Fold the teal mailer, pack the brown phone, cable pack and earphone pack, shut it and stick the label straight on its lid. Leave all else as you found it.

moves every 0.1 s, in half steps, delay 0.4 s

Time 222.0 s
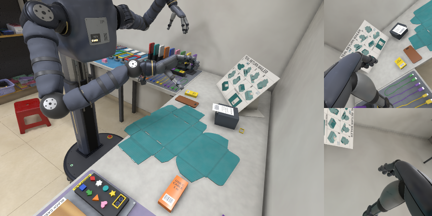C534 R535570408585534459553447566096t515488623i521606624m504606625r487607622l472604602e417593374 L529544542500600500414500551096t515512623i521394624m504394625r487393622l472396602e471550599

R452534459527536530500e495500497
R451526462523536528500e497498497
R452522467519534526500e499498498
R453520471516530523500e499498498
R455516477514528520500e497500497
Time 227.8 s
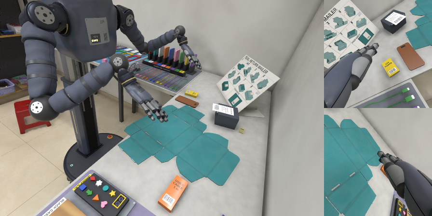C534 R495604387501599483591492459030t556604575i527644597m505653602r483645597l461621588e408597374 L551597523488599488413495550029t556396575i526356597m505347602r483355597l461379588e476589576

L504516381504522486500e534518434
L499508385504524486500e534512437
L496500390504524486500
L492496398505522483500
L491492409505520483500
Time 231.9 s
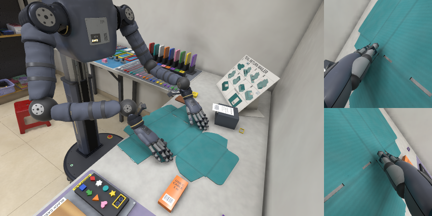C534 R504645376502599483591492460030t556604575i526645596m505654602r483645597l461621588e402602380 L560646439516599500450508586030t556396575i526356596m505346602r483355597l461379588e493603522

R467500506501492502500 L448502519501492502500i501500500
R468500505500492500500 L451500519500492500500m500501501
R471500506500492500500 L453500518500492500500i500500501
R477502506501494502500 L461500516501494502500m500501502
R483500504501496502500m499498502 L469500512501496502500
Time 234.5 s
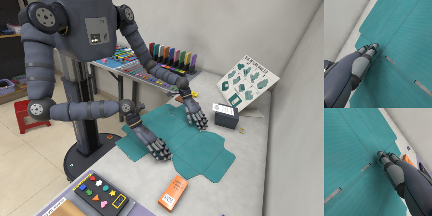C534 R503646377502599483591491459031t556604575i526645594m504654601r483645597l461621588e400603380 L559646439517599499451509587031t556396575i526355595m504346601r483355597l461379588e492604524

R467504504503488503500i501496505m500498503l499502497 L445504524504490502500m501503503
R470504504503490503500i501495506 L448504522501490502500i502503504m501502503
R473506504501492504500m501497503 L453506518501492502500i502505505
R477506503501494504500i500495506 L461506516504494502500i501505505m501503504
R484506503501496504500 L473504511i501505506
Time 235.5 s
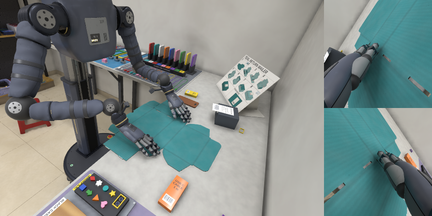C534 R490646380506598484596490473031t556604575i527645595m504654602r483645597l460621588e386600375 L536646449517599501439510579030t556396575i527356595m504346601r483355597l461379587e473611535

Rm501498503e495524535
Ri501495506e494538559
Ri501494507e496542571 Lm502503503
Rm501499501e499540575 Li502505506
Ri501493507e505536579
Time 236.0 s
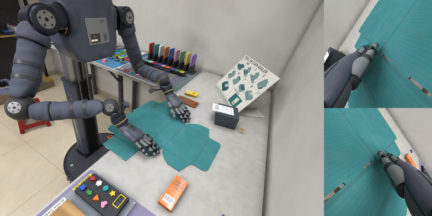C534 R490646379506598484596490473030t556604575i526645596m504654602r483645597l460621588e385600376 L536646449517598501439510579030t556396575i527356596m504347602r483355597l460379588e472611535

Re510532582
Ri501494506m501498501e514526584 Li501504504
Ri501494506e520522585
Rm501498502e521516580 Lm501502502
Li501505505
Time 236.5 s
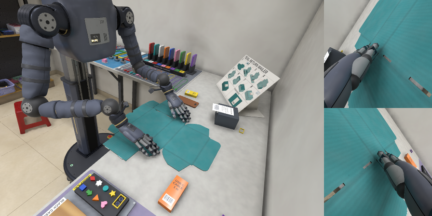C534 R490646380506599484596490473030t556604575i527644596m504654602r483645597l460621588e384611395 L536646449517598500439510579029t556396575i527356597m504347602r483355597l460379588e472612535

Rm500498502e507502518
Ri501494507m500498502 Li501506506
hold
Ri501493507
R499500496501498504500 L495496504
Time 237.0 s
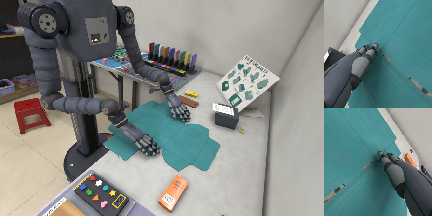C534 R490646380506599484596490473030t556604575i527644596m505653602r483645597l460621588e389616414 L536646449517598500439510579029t556396575i527356596m504347602r483355597l460379588e472611535

R509476482501492502500e503492443 L496462501504502505500
R519464466502484499500m500500501e505484414 L484440500503508503500m501500501
R524480450504474492500i500501500m500502499e502478413 L450456502501520504500i499498498m500498498
R520504442506468488500i499505496m500502498e494474417 L415484507498530507500i499495496m499498498
R518512439504466486500i499505495e493470418 L404496511498532507500i499495495
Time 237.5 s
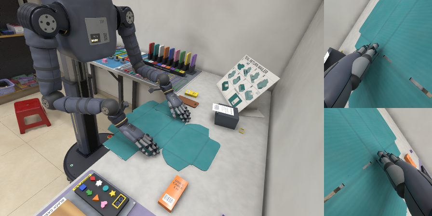C534 R490646379506598484596490474029t556604575i527642598m505652603r483645597l460621587e389616415 L536646449517599501439510579028t556396575i527358598m505348603r483355597l460379588e472611536

R519512438503464485500i499503496 L404500511498532507500
R521516437505466483500e511466434 L404502508498532507500i500498498
R521518434506466485500e527472450 L404500508498532510500i500498497
R520516435504466486500 L405500510498532510500
R522514438503466485500 L407502509498530507500
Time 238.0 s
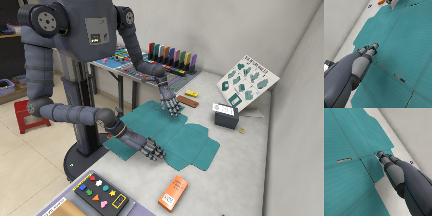C534 R496643367517598489598483498029t556604575i527642599m505653602r483645597l460621587e388610392 L520637451513599498456508589029t556396575i527356597m505347602r483355597l460379588e472610544

R520514440503468485500 L409502509498530507500e480490529
R518512446504472486500 L419508509498526507500e483490524
R512506470504482492500 L447528504498516504500e487494519
R504502492500494497500 L476546502500508503500e488498510
R498502501 L493542501e491500505
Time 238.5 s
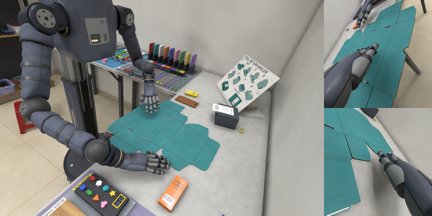C534 R502647349532595501591469529030t556604575i527643597m505654602r483645597l460621587e397601377 L493637453505600493484508598028t556396575i526358600m504346602r483355597l460379588e468607555

L498530501i500498497e494500502
L500526500e494500502
R505502506 L501524502i500500499e496502501
R525504531501498502500 L500514500i500500499
R546506553501494502500 L500506500i500500499r499500501
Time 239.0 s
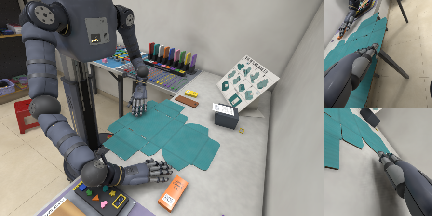C534 R505649342538592508583462540030t556604575i527643597m505654602r483645597l460621587e408596373 L480645455500600491498509600028t556396575i526359600m504346602r483355597l460379588e464605560

R555506561504494502500 Li501496495r500501502
R558508561507496502500 L501498502
R559508557510498502500 L502484499m500502501r499501501
R553508550510498502500 L506472495497500500500
R531504529506500501500 L522466480487496500500m500501501
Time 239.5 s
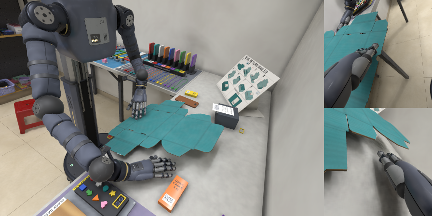C534 R510649348537592509583462542030t556604575i527643597m505654602r483645597l460621587e412597375 L480649455500600491498509600027t556396575i526362603m504346601r483354596l460379587e463605560

R510500510 L540466460476490499500m500499500
L556482445475484497500i500497496r501500500
L565502437480482498500
L562520440483482498500
L551530451486486499500
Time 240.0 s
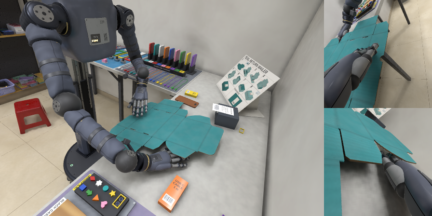C534 R524651362535592517582461541030t556604575i527643597m505654602r483645597l460621587e424595381 L483644452500599486497514599027t556396575i527360601m504347602r482355598l460379587e464605560

L527536476
L506540495499498498500
L498540501
Ri501500500 L497536503m500500499
L497528503503500500500i501499498r500501501
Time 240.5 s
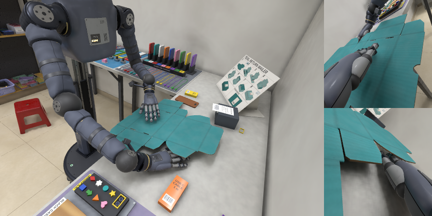C534 R524652362535592517583461541030t556604575i527643597m505654602r483645597l460621587e424595381 L498645436505595469482531593028t556396575i526360601m504347602r483355598l460379587e465610548

Li500504503m500502502r500502502l500499498
Li501501500l500499498
Li501504503r500503503l500499498
R501498504501498502500i499501499 Li501501499m500503503r500503503l500498497
R504494527501492502500 Li501504503m500503504
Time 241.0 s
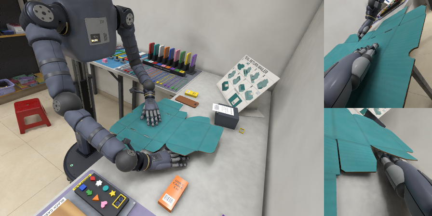C534 R524652362535592517583461541030t556604575i527643597m505654602r483645597l460621587e424595381 L499652435507594465482535592031t556396575i526356596m504344599r482353595l460378587e465610548

R506488552500484500500 Li501501498r500503504l500498496
R506486565498480501500 Li501504502l500498496
R504482562498478501500t501500499 Li501502499m500504505r500503504l500499496
R498470548498474501500 Lm500505506r500504505l499499496
R491460536498468501500t503499499 Li501499498m500506507l499499498
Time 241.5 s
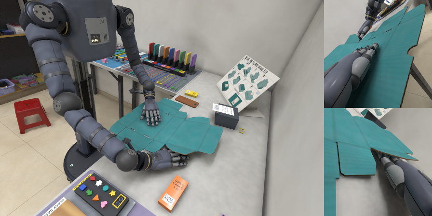C534 R524651365534592518582461542030t555604575i526644597m505654602r483645597l460621587e425595381 L499653435507593465482536592030t556396575i526356597m504345599r482355596l460378587e465610548

R478456530498468501500t505499499 Li501500500l500501501
R468460531499470498500 Ll500502503
R457472532499476498500t505499498 Li499502503m500507508l500501502
R450486533500482500500t505499498 Li499501504
R447502533501486502500 Li499500503m500507508
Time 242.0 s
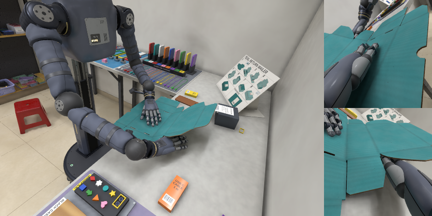C534 R524644378528593525570462560029t551605575i526644596m505654602r483645597l460621587e426595381 L499653435508593464482536591031t556396575i527356594m504344599r482353596l460377583e465610548

R448514532500488500500e453518499 Li499501502m500507508r500504504
R453528531 L500512503i499502502m500508508
R458534524 Lm499507508r500504504
R476522515t505498501 Li499501502m499507508
R500504500t506497501l500502497 Li499502503m499507508
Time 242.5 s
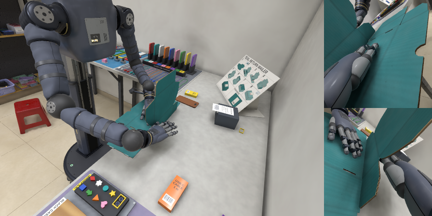C534 R512638387523593530556462573029t554605574i526644596m505654602r483645597l460622587e418598380 L499653435508593465482536592031t556396575i527355595m505345600r483354597l460377585e465610548

R524486485 Lm499506507
R541472474t506497501 Li499501502m499506506r499504504
R550472470500502500500t504498501
R549484471500506500500t503498501 Li499501501
R541494474499510498500 Lm499508508
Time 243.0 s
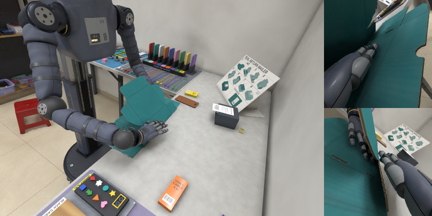C534 R504643392522592531554462575029t555605573i526644596m505654602r483645597l460622587e409602381 L499652435508593465482536592030t556396575i527356596m505346601r483355597l460378586e465610548

R532500479499510498500t501499501
R525506483500508500500
R521508485498508501500t499500500 Li500502502
R520510486498510501500t498501500 Lr500504504
R517510489499508498500t497502499
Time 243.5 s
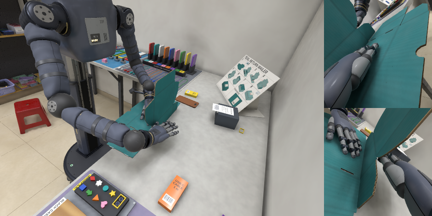C534 R515638385523592530557462572032t560602575i526644596m505654602r483645597l461621587e421596379 L499652435508593465482536592030t556396575i526356596m504346601r482356597l460378586e465610548

Rt497502499 Li500502502m500508508r500504505
R503502497500502500500
Rt501500500 Lr500503504
Rt500500501
Rt501500500 Li500502502
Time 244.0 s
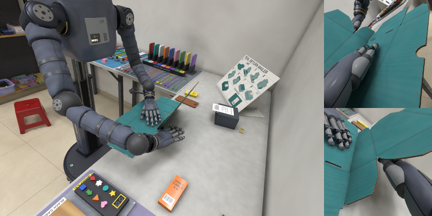C534 R521640381526593527563463568031t558603575i526644596m505654602r483645597l461621587e425594380 L499652435508593465483536592029t556396575i527356596m504346601r482356598l460378586e465610548

Lm499508508r500502502
R502502499
Li499502503
R503502500t499500500 Lm499508509
Rt498501500
hold
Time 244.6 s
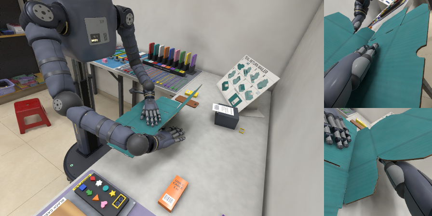C534 R521640381526593527564463567030t557604574i526644596m505654602r483645597l461622587e425594380 L499652435508593465482536592029t556396575i527357597m505347602r483356598l460378586e465610548

Rt499500500 Li500502502
Lm499508508r499502502
R501506489500502500500 L500500503e494504492
R502514470500508500500t500500501 L499476506e495504494
R488512448500510500500 L505456503510506502500i500501501r500501501e519498498
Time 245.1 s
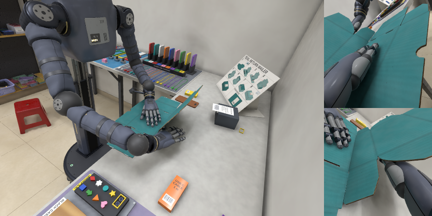C534 R522640381526593527564463567030t556604574i526644596m505654602r483645597l461622587e426594380 L499652435508593464482536591029t556396575i527356597m505346602r483355598l460378586e465610548

R460500429500510500500 L515446503511516501500i500499499m499504504r500499498e556486499
R443490417498508501500 L521452504514526499500i500498498m500495495r501498498e580476497
R438490417498508501500t501500499 L525464505516530497500m501493493
R436490421500508500500 L528472506516530500500m501494493
R431490427498508501500t500500499 L528476506516530500500
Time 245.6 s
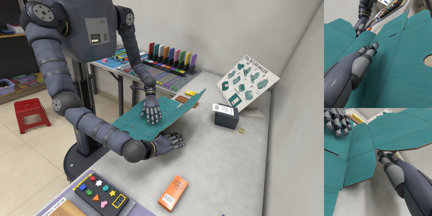C534 R519642372527593526567463564030t555604575i526644596m505654602r483645597l461622587e425593379 L500646436505595469485532594025t556396575i527358599m504354609r482357600l460378586e466610548

R422494455498506501500 L525476505514532499500
R412498499500504500500 L525474505514532499500
R404502534501504502500 L525472505514530499500m500499500
R404502547e380520515 L525474505514530499500
R408504549498502501500 L527474504514530499500
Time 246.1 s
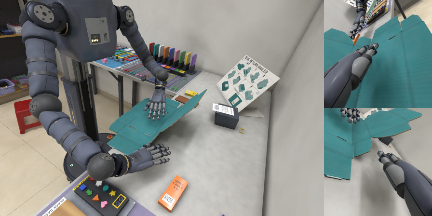C534 R501639351529593522573464558030t555604574i526644596m505654602r483645597l461622587e412592370 L507637437500598482514518597029t556396575i527356597m504347602r483355598l460378586e488602545

R409504550 L527474504514532499500
R408504549501502502500 L521480504512524498500
R408504549
R407504550500502500500 L501498502502502499500m500500499
R407504550500504500500 L498500501
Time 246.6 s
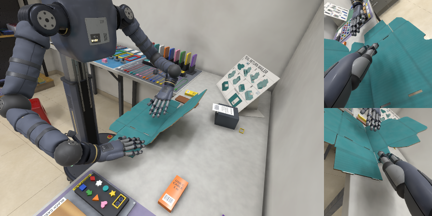C534 R475640361529594520575465557030t555604574i526644596m505654602r483645597l460622587e381598373 L514630439499600496543504590030t556396575i527356597m504346602r483355598l460378586e502594537

R409506550 Lm500500499
R412508553501502502500 Lm500500501
R422514563503502500500l500501498 Lm500500501
R438524576503502497500
R460532587502502496500l499502497 Lm500499499
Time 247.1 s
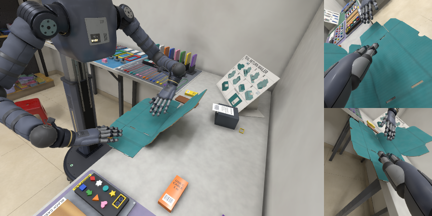C534 R449640375529594520576465554030t555604574i526644596m505654602r483645597l460622586e352595384 L516628440500600500550500587029t556396575i527356597m504347601r483355598l460378586e507591533

R483538594503502495500l499502497 Lm500498497
R497542595506502495500
R502542594506502495500
R500542595505502493500 Lm500499498
R500542595504502492500 Lm500499498
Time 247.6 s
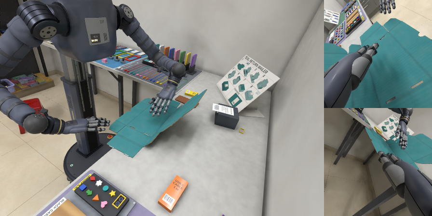C534 R433646396532593520577462552030t555604574i526644596m505654602r483645597l461621587e334590402 L516628440500600500550500587030t556396575i527356597m504346602r483355598l460378586e506591533

R501532574503502495500
R501514533
R499504506
hold
hold
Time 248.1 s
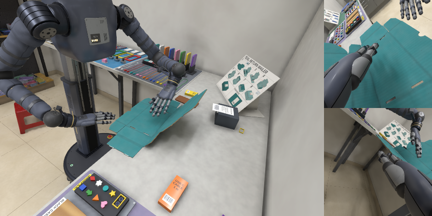C534 R434658422538589524575455548030t555604574i526644596m505654602r483645597l460621587e333593421 L516628440500600500550500587028t556396575i527356597m504349605r483355598l460378586e506591533

hold
hold
R500498500 L500500503
hold
L500500500
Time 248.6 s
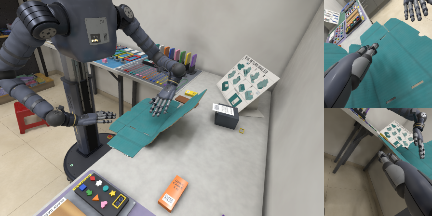C534 R434659424538589524575455548030t555604574i526644596m505654602r483645597l460621587e333594424 L516628440500600500550500587028t556396575i527356597m504349606r483355598l460378586e506591533

R498500501
hold
Lm500499499
Lt510508504i500505505m500503502r500501501
Lt522532520i499513513m501509508r501525518l501508507
Lt514562538i498527522m501524515r503570520l506540519
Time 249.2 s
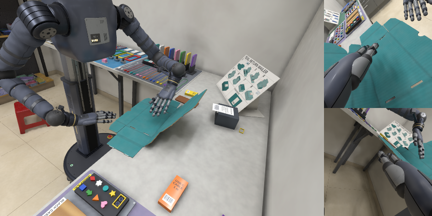C534 R434659424538589524575455548030t555604574i526644596m505654602r483645597l460621587e333593424 L516628440500600500550500587028t556396575i527356597m504349606r483355598l460378586e506591533

Lt480585545i498528520m502534514r506597485l515574501
Lt442586530i499519512m501532508r506575452l517571468
Li499514507r503533451l505541459
Lt471528499i499507503r501505476l506510472
Lt493511497r501500492l504500491
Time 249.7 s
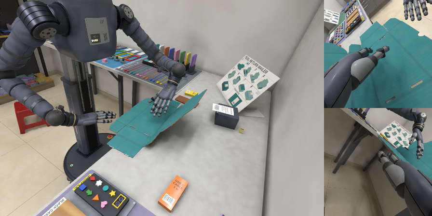C534 R434659424538589524575455548030t555604574i526644596m505654602r483645597l460622587e333593424 L516628440500600500550500587044t576425593i526370610m505361617r484385617l462391596e506591533

R504500502 L497502500t494504498l502500496
R520500509 L483516498500496500500t494502499r500500499
R539500517500502500500 L469532494500494500500
R548502521 L471536496500494500500
R548502521500502500500 L479536496
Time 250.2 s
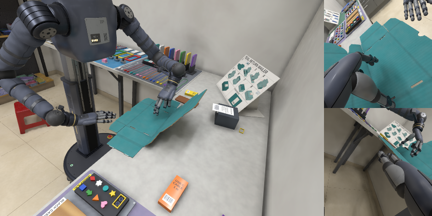C534 R434659424538589524575455548030t555604574i526644596m505654602r483645597l460622587e333593424 L516628440500600500550500587096t521510624i524393624m506393625r490460567l478462562e506591533

R548502521 L490532498500498500500
R544496519502502499500 L497528500
R529472510r499500501 L501520502
R514450501500502500500r499500500 L500518503503500500500
R516440492r499501498 Lm499500502
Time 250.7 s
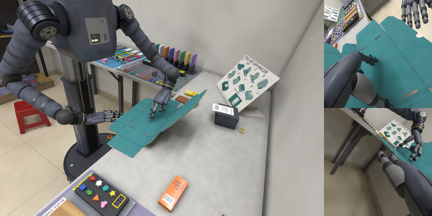C534 R444659428538589524576455547030t555604574i526644596m505654602r483645597l460622587e339599425 L510635439500600500546500589096t515512623i524394624m506393625r490460566l479461560e502595534

R524440485498500501500r499501498l500501498e508506491
R536446478495500504500r500503496e524518488
R547454475493500508500r500504497l499504494e542528482 Lm500499502
R554468469492500512500r499504496l498506492e557534475 Lt501499501
R558480466489500514500l497507491e569536470
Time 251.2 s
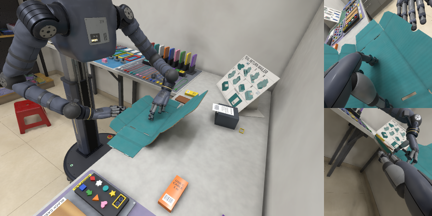C534 R451651430538589524577455546030t555604574i526644596m505654602r482642601l461621588e342601425 L510637439500600497546503589096t515513622i524394624m506394624r490460566l479461560e501596535

R558498466490500516500r499502497l497506491e574532471 Lm503501501
R553514467491500515500r499501499l496505491e569526475
R534514478495500509500r499500500l495504492 Lm504501501
R509504492r498499501
R479488509l497501496 Lm505502501
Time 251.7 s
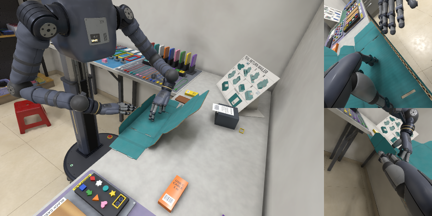C534 R462641423529594517581466548030t555604574i526644596m505654602r482646597l463619590e354608419 L510637438500600497545503589096t515512623i524394624m504393625r490460566l479461560e501596535

R455476521r496499501l500499501 Lt499501499
R440480528r497499502l501499503
R433492526500500503500r500499501l501498504e432468524
R423502498498496504500l501499503e429460501 Lt499501500m503503502
R419504463497490505500l501498503e429452467 L499518506t500502500
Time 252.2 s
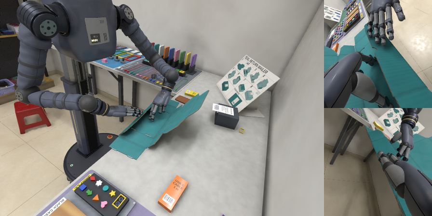C534 R466641420523596514582473550030t555604574i526644596m505654602r483646596l458625580e361610416 L510637438500600497545503589096t516511623i524394624m505393625r490460566l479461560e501596535

R433502431498490507500r501500500e451456439
R456498407498490507500l500499501e476466426 Lm502504501
R466498398495490507500e490472428 Lm501504501
R471496397495490507500e494472433 Lm501504501
R469496399495492507500e498472437
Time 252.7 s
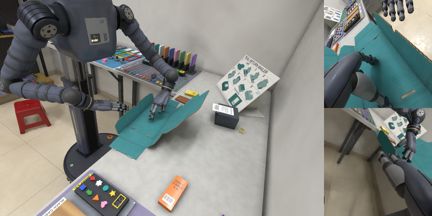C534 R446639421521597512581476553030t555604574i526644596m505654602r482645597l460623584e342600416 L510637438500600497545503589096t515512623i524394624m507392625r490460566l479461560e501596535

R472496399495492507500e503476441
R493498403496490508500e524486434 Lm500505501
R521500408498490507500 Lt499500500
R556502423498490507500
R584504442499492508500 Lm501505502
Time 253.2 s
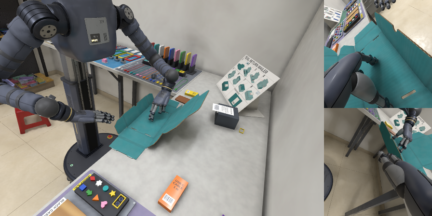C534 R435638394515598511577482561030t555604574i526644596m505654602r482645598l460622585e337591398 L510637438500600497545503589096t515513623i524394624m507393625r490460566l479461560e501596535

R598504449501492507500 Lm501505502
R600504452499492506500
R600502452498492504500
R599502451500494503500 Lt500499500m500506502
R599500453497494500500
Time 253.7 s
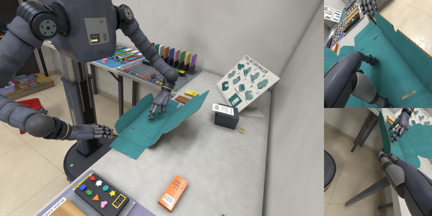C534 R443638371507599510572488568030t555604574i526644596m505654602r482645598l460622585e353591378 L510637438500600497545503589096t515513623i524394624m507393625r490460566l479461560e501596534

R598500456495494497500
R600500458493496495500
R592502461495498494500
R558500476496498495500
hold
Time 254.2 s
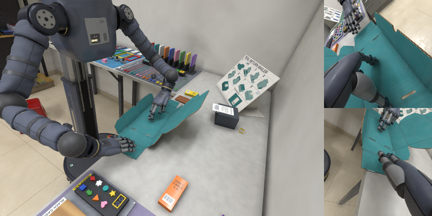C534 R470639358502599510567491573030t555604574i526644596m505654602r482645598l460622585e386594368 L510637438500600497545503589096t515513623i524394624m507393625r490460566l479461560e501596535

Lm500507502
hold
R502502499 Lt501500500
hold
Le489510493
